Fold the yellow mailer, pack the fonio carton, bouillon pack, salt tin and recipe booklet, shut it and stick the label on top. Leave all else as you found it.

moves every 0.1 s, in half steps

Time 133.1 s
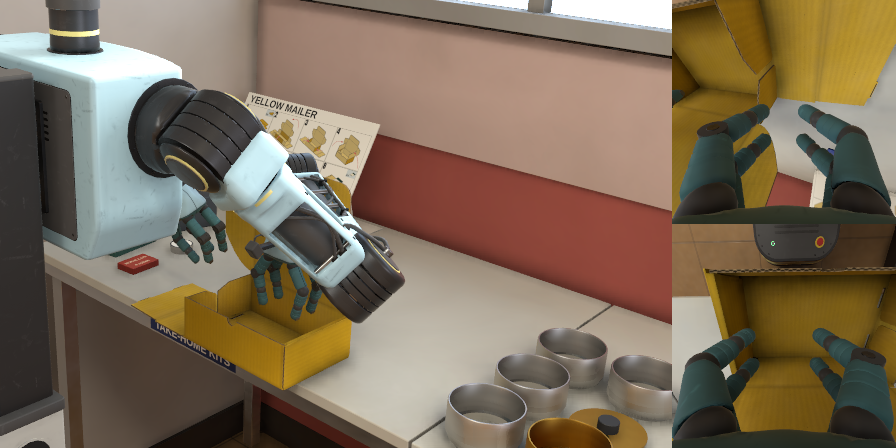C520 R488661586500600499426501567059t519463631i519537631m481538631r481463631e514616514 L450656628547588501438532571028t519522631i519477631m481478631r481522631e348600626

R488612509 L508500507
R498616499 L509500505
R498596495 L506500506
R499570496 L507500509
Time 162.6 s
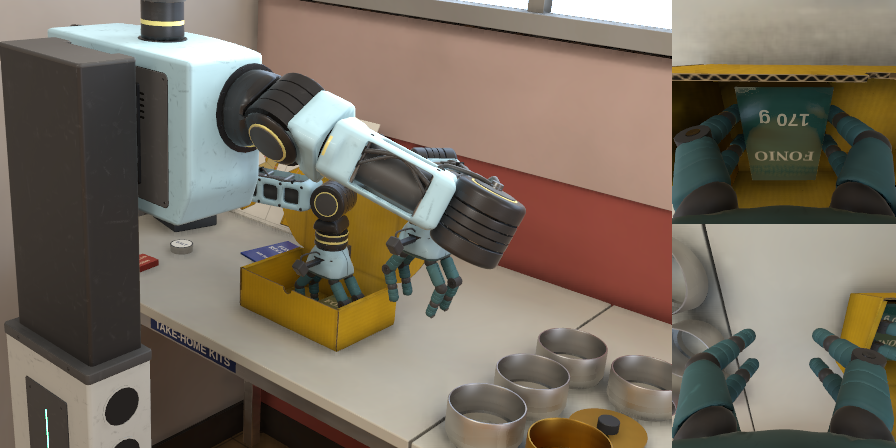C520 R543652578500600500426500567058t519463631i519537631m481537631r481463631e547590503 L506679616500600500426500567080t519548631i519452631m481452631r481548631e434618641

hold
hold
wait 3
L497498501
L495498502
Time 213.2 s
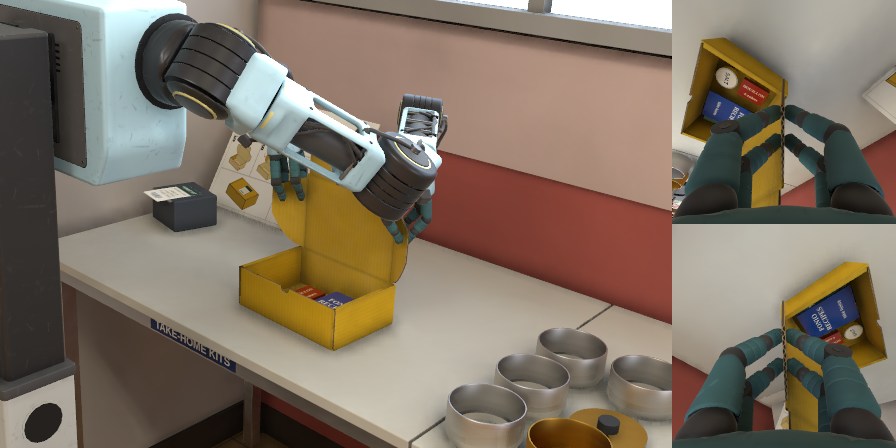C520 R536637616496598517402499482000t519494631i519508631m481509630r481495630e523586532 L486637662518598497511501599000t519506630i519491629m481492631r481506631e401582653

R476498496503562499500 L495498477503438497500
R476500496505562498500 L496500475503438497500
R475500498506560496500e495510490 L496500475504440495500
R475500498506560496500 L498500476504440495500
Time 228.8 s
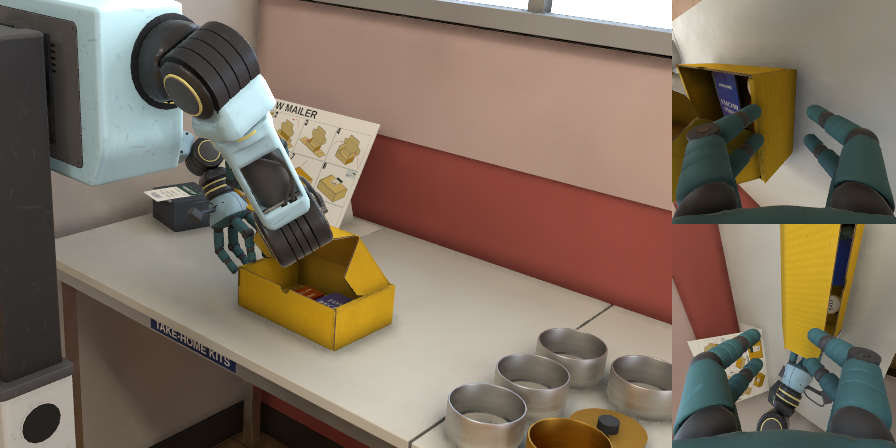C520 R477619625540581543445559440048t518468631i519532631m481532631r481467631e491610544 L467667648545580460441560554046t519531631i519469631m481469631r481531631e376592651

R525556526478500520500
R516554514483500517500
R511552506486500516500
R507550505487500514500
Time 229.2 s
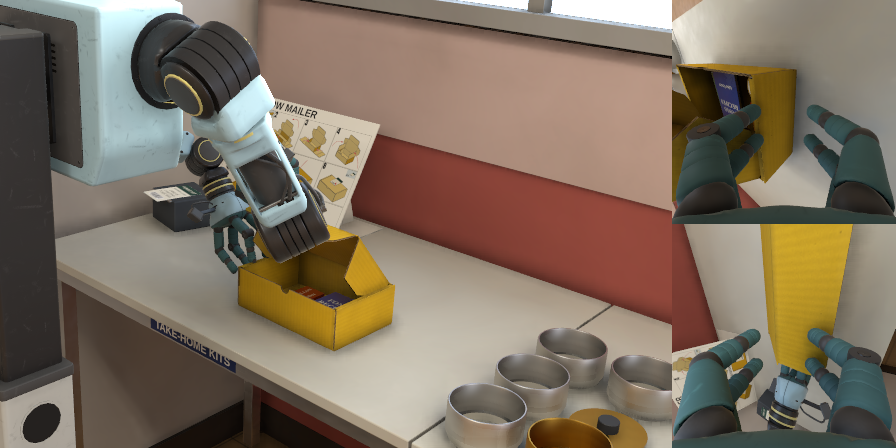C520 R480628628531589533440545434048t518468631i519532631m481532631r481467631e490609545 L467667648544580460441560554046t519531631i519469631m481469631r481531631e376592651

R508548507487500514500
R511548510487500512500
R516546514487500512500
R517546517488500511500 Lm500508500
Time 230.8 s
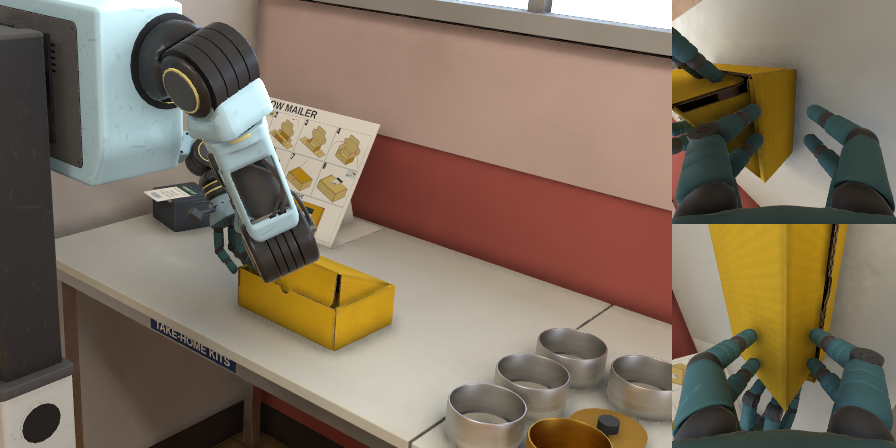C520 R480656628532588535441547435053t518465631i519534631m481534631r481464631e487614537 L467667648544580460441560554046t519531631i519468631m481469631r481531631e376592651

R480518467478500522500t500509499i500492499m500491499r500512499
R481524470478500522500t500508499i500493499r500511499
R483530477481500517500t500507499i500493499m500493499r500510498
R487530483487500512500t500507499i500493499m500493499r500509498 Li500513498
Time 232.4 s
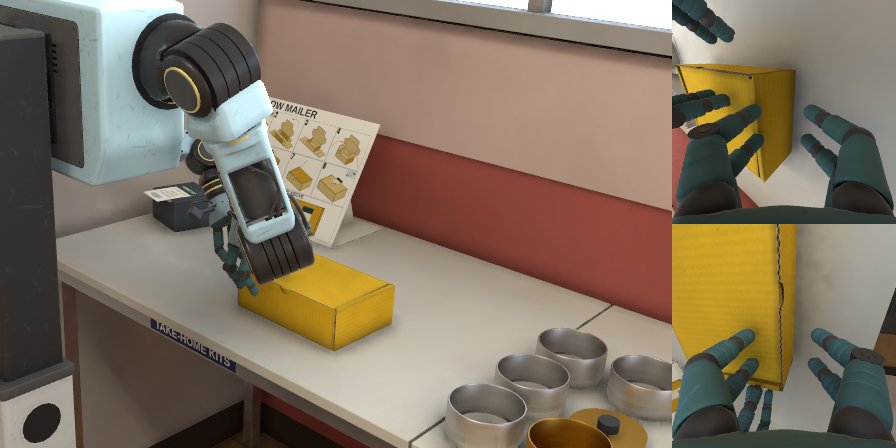C520 R476663621518597519435526429059t518461631i519536631m481536631r481462631e485615537 L466666649543581461440558555039t519527630i519471631m481471631r481527631e375592652

R576450482i500502500 L473438522532516505500t500495499i500510498m500510498r500492498
R607460474499500502500 L466442530547524504500t500494500i500508499m500508499r500492499
R624464473t500501500 L465452534556528505500t500498502i500501502m500501502r500498502
R630468473 L466460537561530507500t500498501i500500502m500500502r500500502
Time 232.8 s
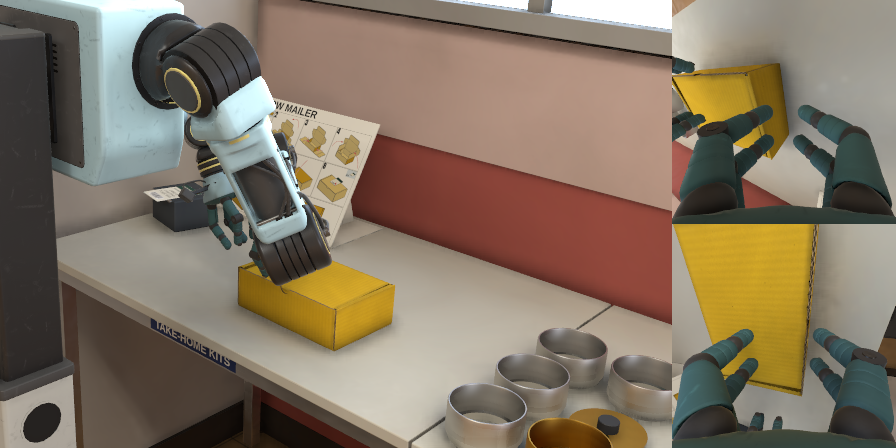C520 R490655618517597519435525429061t518461631i519538631m481538631r481462631e492613533 L462658654538589475446543572024t519522630i519481629m481481629r481518630e369585656

R630470473498500499500 L465462539562532505500t500496499i500505499m500505499r500495499
R630470473 L463464538562532505500t500487496i500519493m500519493r500481493
R628470473e548474479 L459466539562532505500t500498500i500504499m500504499r500496499
R628470473e545474482 L455470544564532505500t500503502i500494502m500494502r500506502
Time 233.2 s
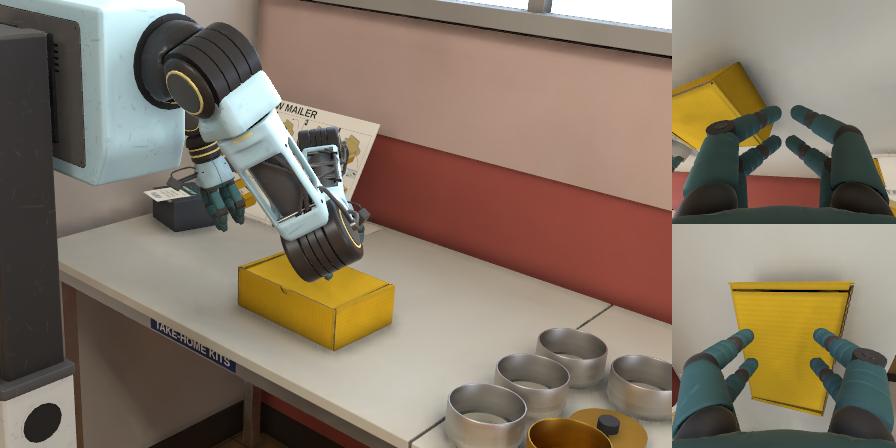C520 R511650615517597518435525428061t518461631i519538631m481538631r481462631e502609528 L456652661534594501460514590006t519514629i519491627m481491627r481508627e364579658

R624470473500502500500e541474487 L449476548563532507500
R594478480 L442486558564532505500
R555486488 L432496567562532505500i500497501m500497501
R519494494500500500500 L420506578562532505500
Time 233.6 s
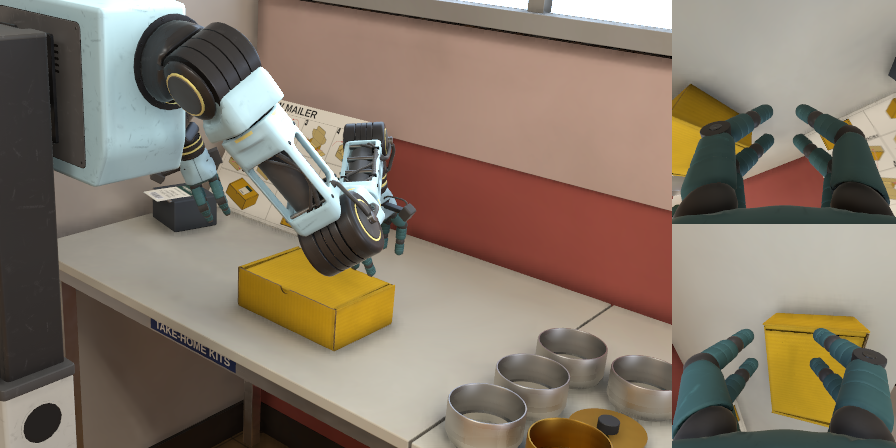C520 R527647611516597518434524429061t518461631i519538631m481538631r481462631e507605526 L447649671533590528477479595022t519520631i519481631m481481631r481519631e356575657

L411512583562532505500
L406516588564532505500
L407518590564532505500
L406520592564532505500
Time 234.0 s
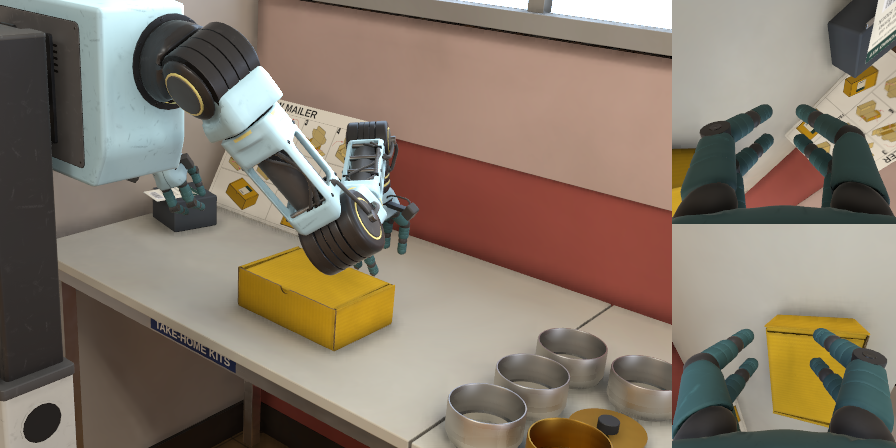C520 R528646611516597518434524428061t518461631i519538631m481538631r481462631e507605526 L433651685538577551494447585023t519520631i519480631m481480631r481519631e345571654

L404520592564532505500
L404520592564532505500
L403520591564532505500
L403520591564532505500
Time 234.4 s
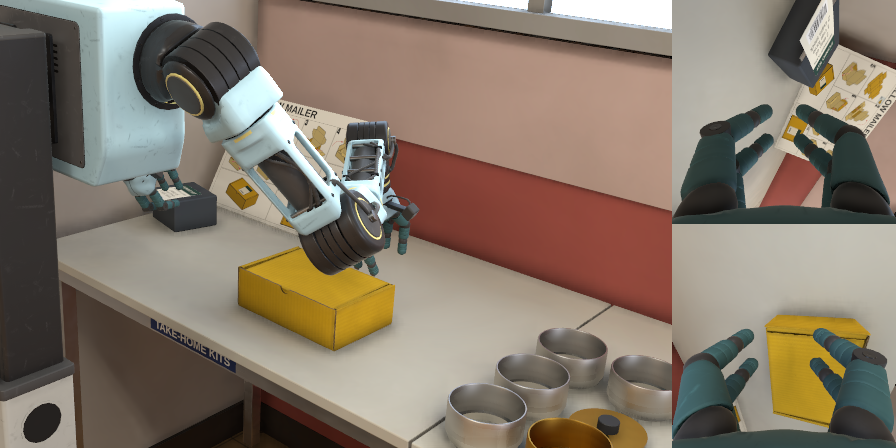C520 R528646611516597518434524428061t518461631i519538631m481538631r481462631e507605526 L418654701547557567509421561023t519520631i519480631m481480631r481519631e338570650

L404522592562532505500
L404522592562532505500e512534496
L408522587559532506500e527546501
L432516561545524505500
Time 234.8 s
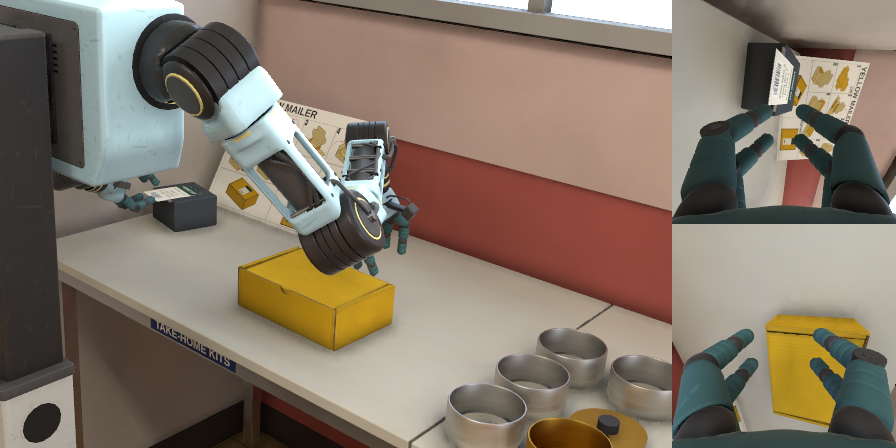C520 R528646611516597518434524428061t518461631i519538631m481538631r481462631e507605526 L402657717558534574520406528023t519520631i519480631m481480631r481519631e338574648

L463508532
L488502509510506501500
L498498499
hold
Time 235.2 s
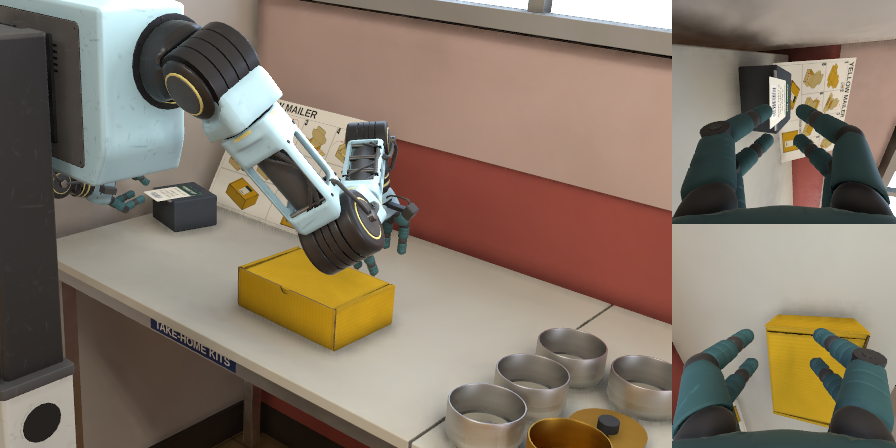C520 R528647611516597518434524428061t518461631i519538631m481538631r481462631e507605526 L398658721562527573523404516023t519520631i519480631m481480631r481519631e340577648

hold
Rt500505500i500495500m500495500r500505500 L506516506504500495500
L512534513508500490500
Rt500505500i500495500m500495500r500505500 L519546519508500488500
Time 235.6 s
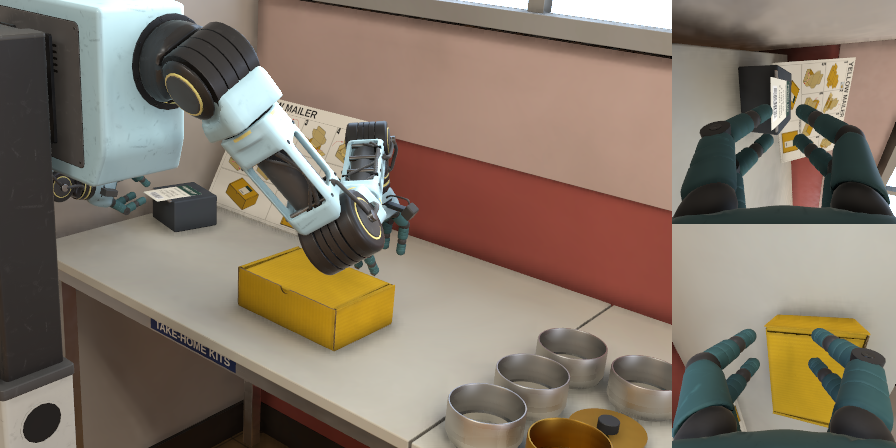C520 R528646611516597518434524428056t518464631i519536631m481536631r481464631e507605526 L398659722563526574522404515023t519520631i519480631m481480631r481519631e343581648

Rt500505500i500495500m500495500r500505500 L522546521508498488500
Rt500505500i500495500m500495500r500505500 L524532521505498491500
Rt500505500i500495500m500495500r500505500 L524518523504498495500
Rt500505500i500495500m500495500r500505500 L525506526503498497500
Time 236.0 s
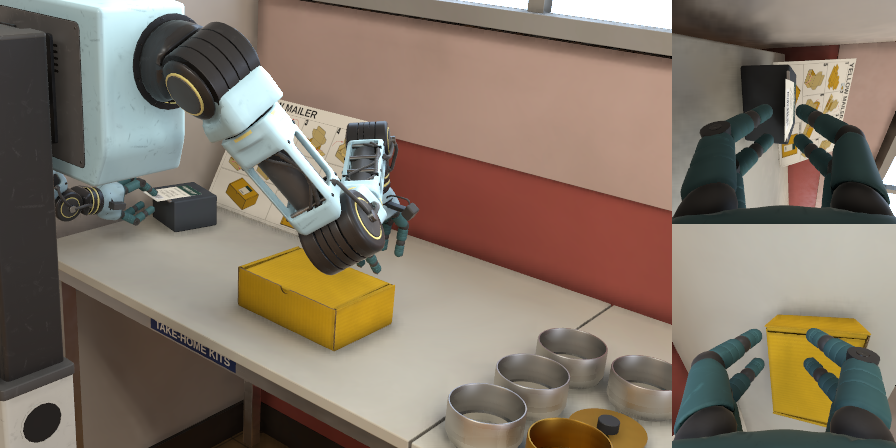C520 R528647611516597518434524428043t518470631i519530631m481530631r481470631e507605526 L402666726564518575515402511023t519520631i519480631m481480631r481519631e353591647

Rt500505500i500495500m500495500r500506500 L523502525
Rt500506500i500495500m500495500r500506500 L517500517
Rt500506500i500495500m500495500r500506500
Rt500506500i500495500m500495500r500506500
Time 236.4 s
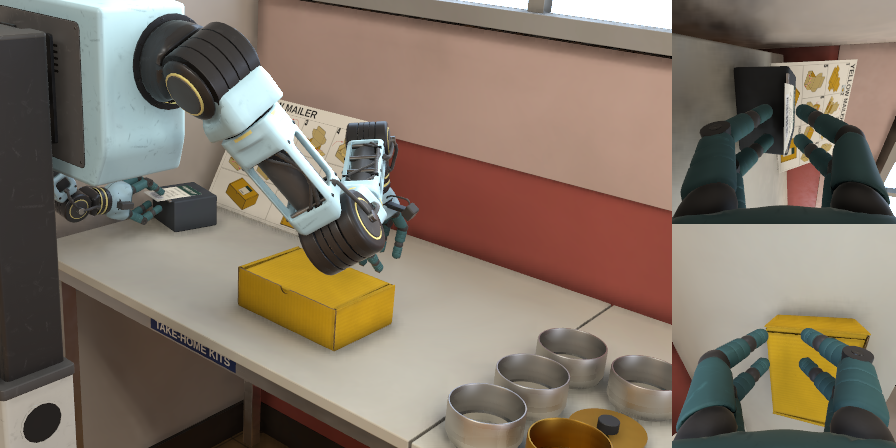C520 R528647611516597518434524428033t518476631i519525631m481525631r481475631e507605526 L405667730564517575514402510023t519520631i519480631m481480631r481519631e358593647

Rt500506500i500495500m500495500r500506500
Rt500506500i500495500m500495500r500506500
Rt500506500i500495500m500495500r500506500
Rt500506500i500495500m500495500r500506500
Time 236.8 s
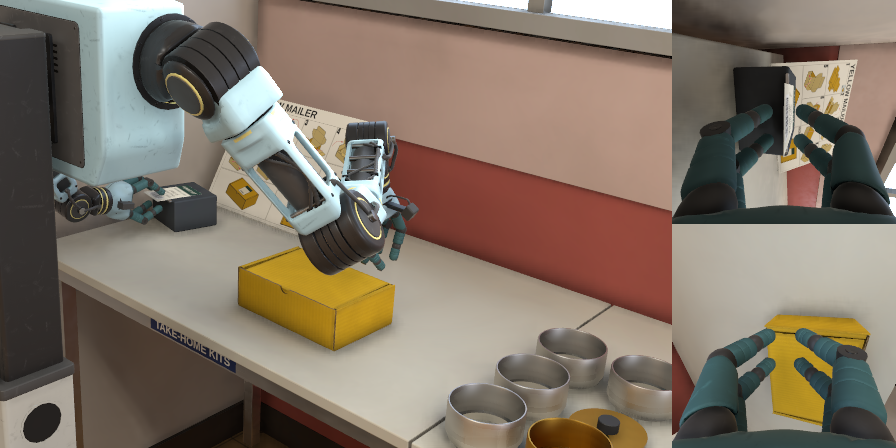C520 R528647611516597518434524428018t518485631i519519631m481519631r481483631e507605526 L405667730564517575514402510023t519520631i519480631m481480631r481519631e358593647

Rt500506500i500495500m500495500r500506500
Ri500495500m500495500r500505500 L501496496
Ri500495500m500495500
Rt500502499i500498499m500498499r500503499
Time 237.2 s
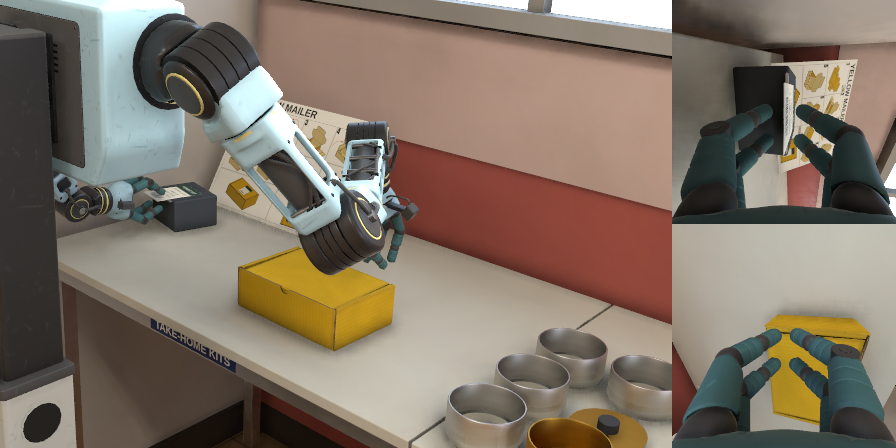C520 R528647611516597518434524428007t518490631i519513631m481513631r481489631e507605526 L405666730564517575514402510023t519520631i519480631m481480631r481519631e358593647

Rt500500499i500497500m500497500r500501500
hold
Rt500499500
hold
Ri500499500 Lt500494500i500505500m500505500r500496500
hold
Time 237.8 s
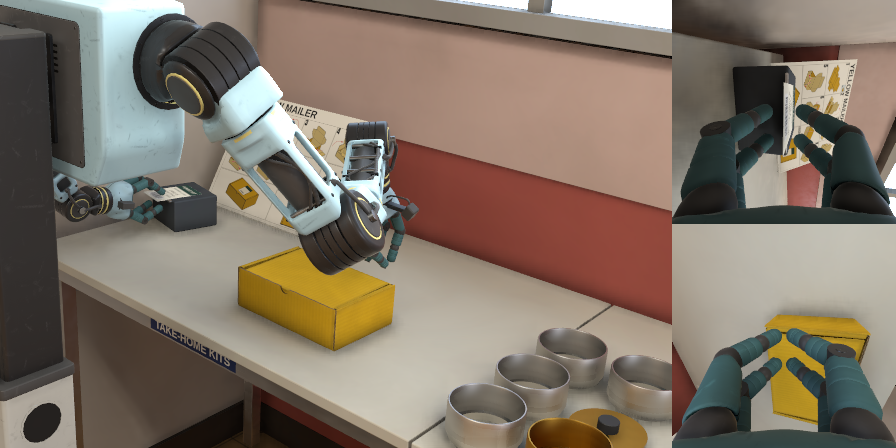C520 R528647611516597518434524428004t518490631i519510631m481510631r481490631e507605526 L405666730564517575514402510021t519519631i519481631m481481631r481519631e358593647

Lt500494500r500496500
Lt500494500i500505500m500505500r500496500
Lt500494500i500505500m500505500r500496500
Lt500494500m500505500r500496500
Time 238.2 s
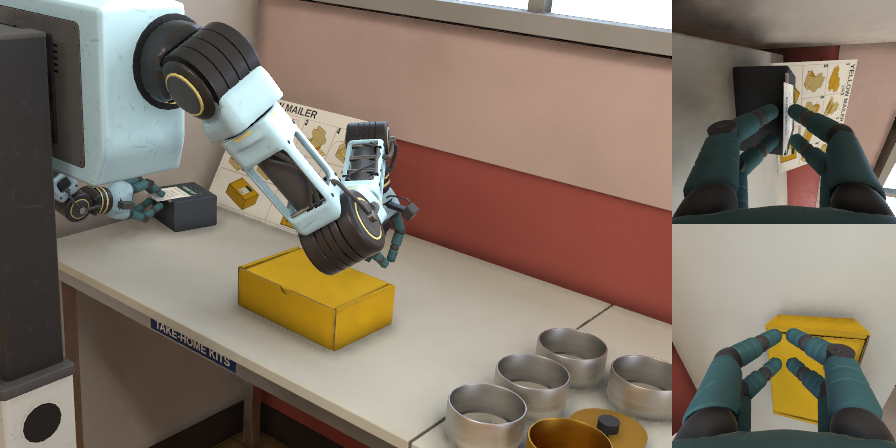C520 R528647611516597518434524428003t518490631i519510631m481510631r481490631e507605526 L405666730564517575514402510007t519510631i519487631m481487631r481514631e358593647

Lt500494500i500505500m500505500r500496500
Li500505500m500505500r500496500
Lt500499499i500505500m500505500r500496500
Li500505500m500505500r500496500
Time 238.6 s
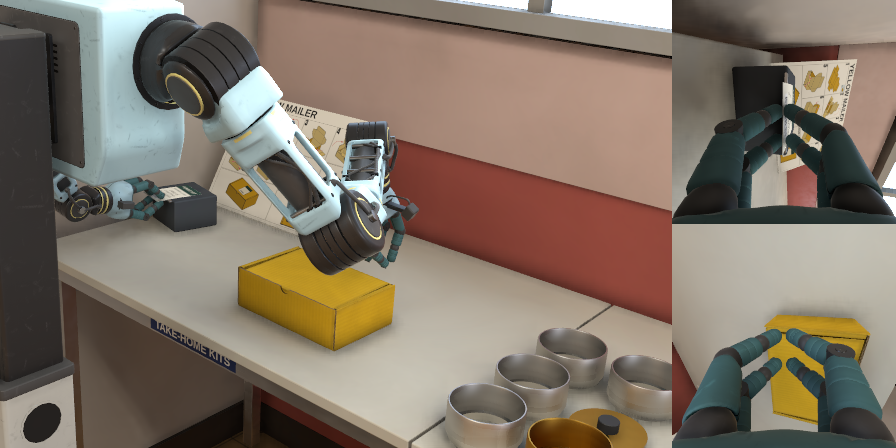C520 R528647611516597518434524428003t518490631i519510631m481510631r481490631e507605526 L405666730564517575514402510000t519507632i519492631m481493631r481509631e358593647

Li500501500m500503500r500495500
Lt500495498i500504498m500503498r500497498
Lm500503498r500496498
Li500505498
L501496498i500505498r500496498
L500486500492500510500
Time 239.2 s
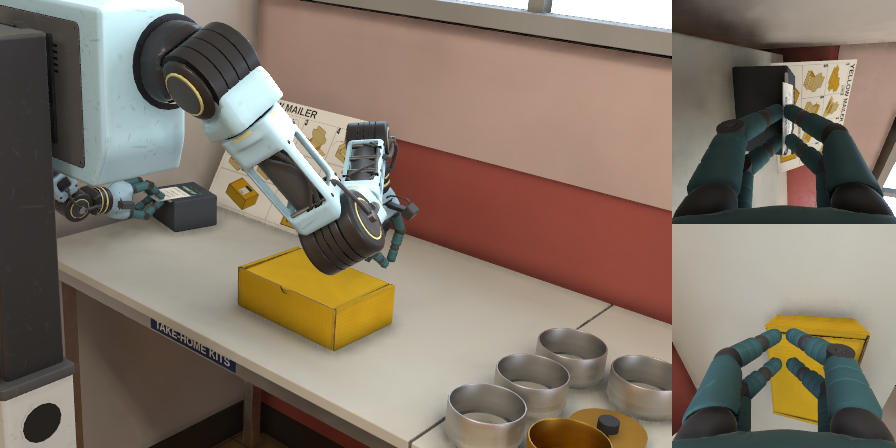C520 R528647611516597518434524428003t518490631i519510631m481510631r481490631e507605526 L405666730564517575514402510000t519506631i519493631m481494631r481508631e358593647

L502470501486500521500
L504458501480500527500
L506450502479502531500
L508448503479502529500
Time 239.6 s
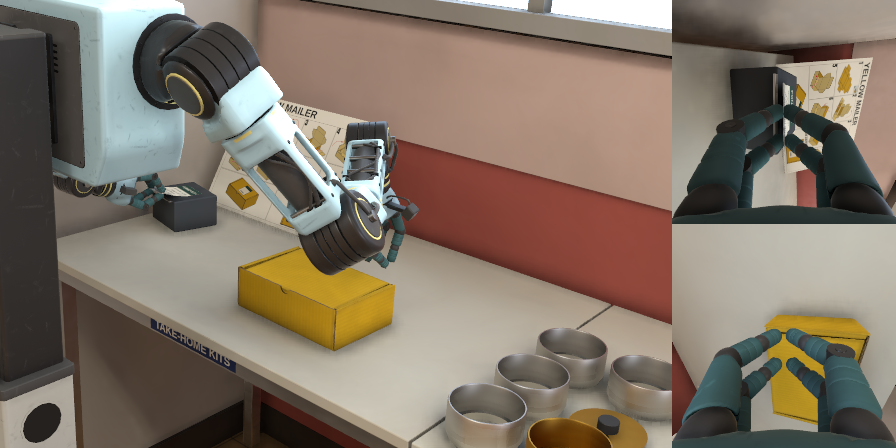C520 R528647611516597518434524428003t518490631i519510631m481510631r481490631e507605526 L406661730560534573528406520000t519506631i519493631m481494631r481508631e349583650

L508440503480502527500
L505422498484502522500
L506402489488502515500
L519396469495500509500
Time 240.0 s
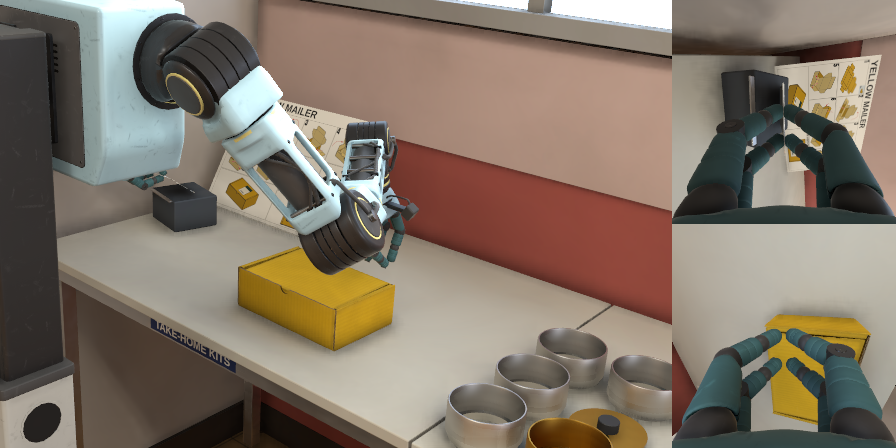C520 R528647611516597518434524428003t518490631i519510631m481510631r481490631e507605526 L406649730555547569539412528000t519506631i519493631m481494631r481508631e341571651

L539406444
L563436416499496502500
L578464398500494500500
L586484388500492500500
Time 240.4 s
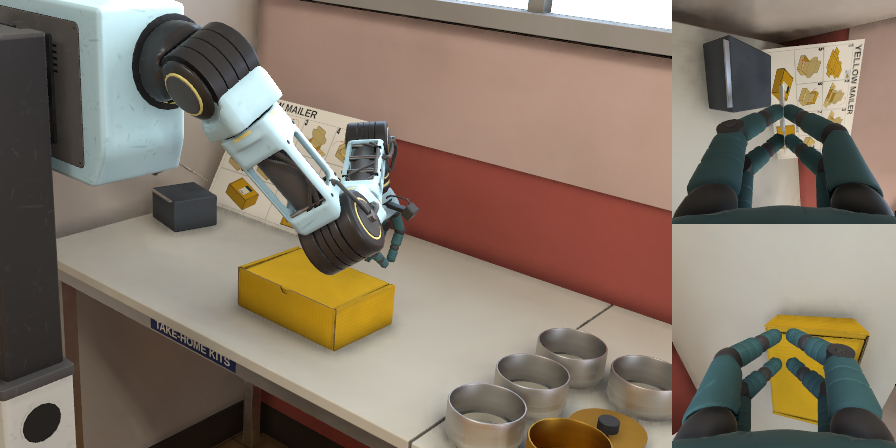C520 R528647611516597518434524428003t518490631i519510631m481510631r481490631e507605526 L416639718553547571539413530000t519506631i519493631m481494631r481508631e336564650

L589492385500492500500
L590494383500492500500e536524519
L590494381500492500500
L590494383500492500500
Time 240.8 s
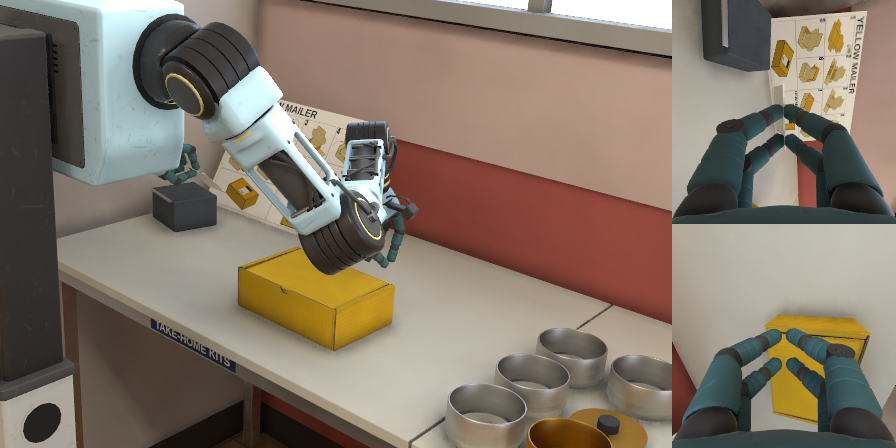C520 R528647611516597518434524428003t518490631i519510631m481510631r481490631e507605526 L431638700549547573537413531000t519506631i519493631m481494631r481508631e340567652

L592494384501492498500
L592494384501492498500
L592494384501492498500
L590492383501492498500
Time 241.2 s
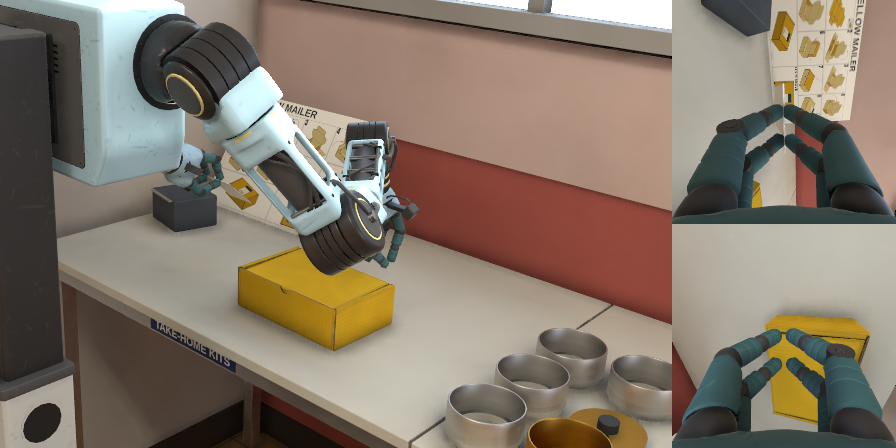C520 R528647611516597518434524428003t518490631i519510631m481510631r481490631e507605526 L445638681546547575535412533000t519506631i519493631m481494631r481508631e352576655

L590494383501492498500t500497499i500506497m500504498
L592492384503492499500e615566492
L592494384503492499500
L592494384501492498500
